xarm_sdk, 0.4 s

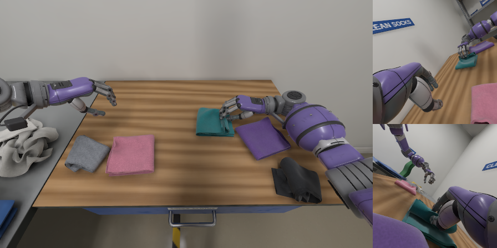R 560 -149 837, 6 67 -74, 6 74 67, 3, tips 16 43 122, 21 61 126, 3 61 127, -13 54 122. L 514 247 936, 27 -32 -91, -59 69 -42, 30, tips 15 -24 124, 21 -69 125, 4 -70 125, -12 -70 122. Base. Head 0 50. Camera 179 0 1254, 64 0 -77, 0 -100 0
right.set_servo_cartesian([559.8, -148.6, 837.4, 138.0, 0.3, 175.1])
right.set_gripper_position(30)
right.move_thumb(16.0, 42.6, 122.0)
right.move_index(21.3, 61.3, 126.5)
right.move_middle(3.4, 60.7, 127.1)
right.move_ring(-12.5, 53.7, 122.1)
left.set_servo_cartesian([514.4, 246.7, 936.5, -155.2, -0.1, -139.2])
left.set_gripper_position(268)
left.move_thumb(15.1, -24.2, 124.4)
left.move_index(20.9, -69.4, 125.3)
left.move_middle(4.2, -69.6, 125.5)
left.move_ring(-12.3, -69.9, 121.7)
base.move(0.0, 0.0, 0.0)
head.move(-0.1, 49.9)

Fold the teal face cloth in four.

right.set_servo_cartesian([559.7, -144.8, 841.5, 137.9, 0.3, 175.1])
right.set_gripper_position(251)
right.move_thumb(15.3, 24.6, 124.6)
right.move_index(21.3, 67.2, 125.5)
right.move_middle(4.4, 67.7, 125.1)
right.move_ring(-12.5, 67.4, 122.0)
left.set_servo_cartesian([514.2, 246.7, 936.7, -155.2, -0.1, -139.1])
left.set_gripper_position(269)
left.move_thumb(15.0, -24.3, 124.4)
left.move_index(20.9, -70.1, 125.6)
left.move_middle(4.0, -70.1, 125.2)
left.move_ring(-12.3, -69.5, 121.1)
head.move(-0.1, 49.8)
